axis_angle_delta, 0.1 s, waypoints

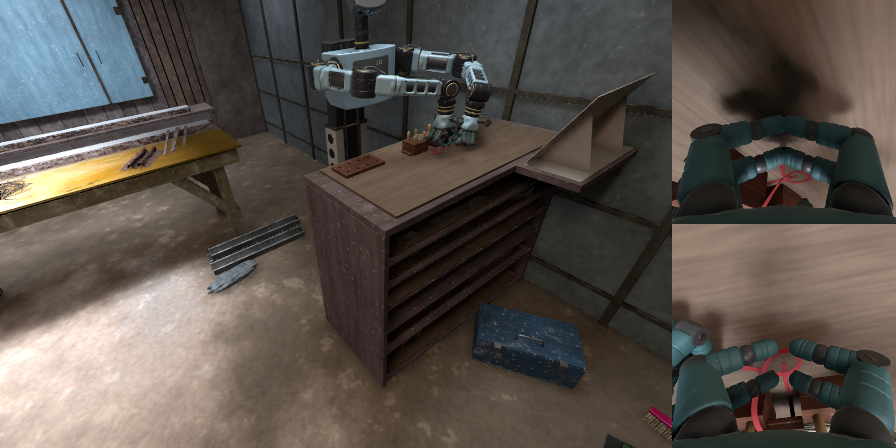R 513 43 919, 5 -1 -100, -15 -99 1, 9, tips 19 -13 109, 19 12 109, -19 13 109, -19 -13 109. L 517 147 890, -11 -18 -98, 87 -50 0, 0, tips 19 4 107, 19 -5 107, -19 -5 108, -19 5 108. Base. Camera 1291 -927 1403, -71 41 -57, 54 83 -8

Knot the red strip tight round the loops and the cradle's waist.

right position: 0.0 0.5 0.0; rotation: 0.87 -0.16 0.47 0.2; gripper: 0.9; thumb: 0.0 0.0 0.0; index: 0.0 0.0 0.1; middle: 0.0 0.0 0.0; ring: 0.0 0.0 -0.1
left position: 0.0 0.0 0.1; thumb: 0.0 -1.1 -1.0; index: 0.0 1.7 -1.7; middle: 0.0 1.8 -1.7; ring: 0.0 -1.7 -1.7
base: 0.0 0.0 0.0
